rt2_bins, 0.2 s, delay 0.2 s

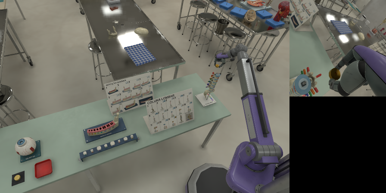R 551 -553 393, 0 0 -100, 100 -4 0, 9, tips 15 25 122, 15 64 122, 7 33 70, -8 29 64, -17 31 57. Base. Camera 402 798 1390, 34 -55 -76, -83 -56 3

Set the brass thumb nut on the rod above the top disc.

0 117 142 123 128 128 128 255 128 128 128 128 128 128 128 128 128 128 128 128 128 128 128 128 128 128
